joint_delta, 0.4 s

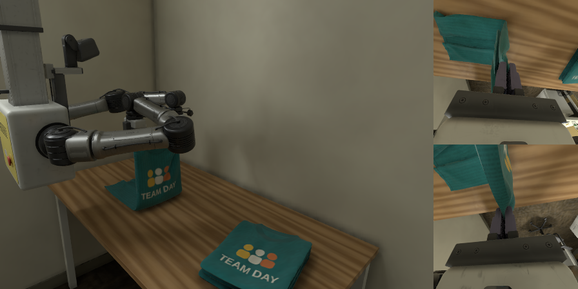R joints 96 40 -74 133 107 -101 94, 343 -136 325, 0 0 -100, 1 -100 0, 4. L joints 100 -7 -88 61 98 -96 -110, 549 -133 320, 0 0 -100, 2 -100 0, 4. Torso joints 279. Base. Camera -216 -1240 690, 65 70 -29, 74 -67 3

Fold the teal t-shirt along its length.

R530408423477479515557501 L463598511626488555528499 B500500500
